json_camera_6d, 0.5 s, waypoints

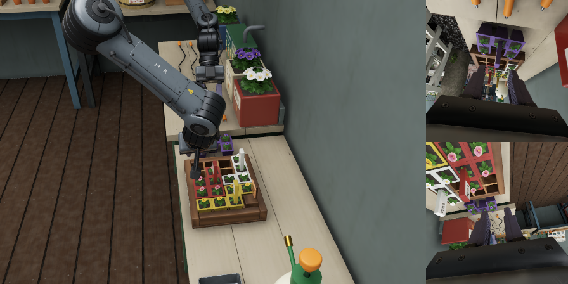R -49 23 1125, -9 23 97, -99 9 -12, 28. L -6 -130 1343, 5 100 -8, 100 -4 6, 44. Camera 1669, 0 -80 -61
{"right": {"position": [-0.049, 0.023, 1.125], "rotation": [0.110, 0.969, -0.222, -0.989, 0.085, -0.117], "gripper": 0.028}, "left": {"position": [-0.006, -0.130, 1.343], "rotation": [-0.052, 0.084, 0.995, 0.997, -0.044, 0.055], "gripper": 0.044}}

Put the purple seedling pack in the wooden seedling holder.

{"right": {"position": [-0.128, 0.007, 1.125], "rotation": [0.114, 0.968, -0.225, -0.989, 0.088, -0.121], "gripper": 0.060}, "left": {"position": [-0.004, -0.128, 1.343], "rotation": [-0.052, 0.083, 0.995, 0.997, -0.045, 0.056], "gripper": 0.044}}
